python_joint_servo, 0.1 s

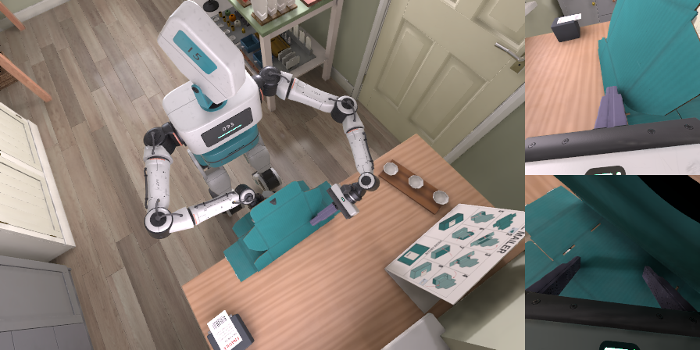R joints 93 26 -109 114 49 -53 69, 494 18 799, 49 37 -79, 59 -80 0, 128. L joints 76 40 -82 64 138 -69 -84, 560 103 853, -5 -84 -54, -100 6 0, 0. Torso joints 261. Base. Camera 742 -133 1954, -39 14 -91, 53 84 -9
right.servo_j([1.620, 0.460, -1.900, 1.983, 0.847, -0.925, 1.198])
right.gripper.move(0.128)
left.servo_j([1.320, 0.692, -1.432, 1.119, 2.406, -1.208, -1.459])
left.gripper.move(0.000)
torso.move(0.261)
base.move(0.000, 0.000, 0.000)

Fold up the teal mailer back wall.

right.servo_j([1.604, 0.461, -1.910, 1.959, 0.873, -0.904, 1.185])
left.servo_j([1.338, 0.618, -1.418, 0.981, 2.398, -1.260, -1.469])
torso.move(0.260)
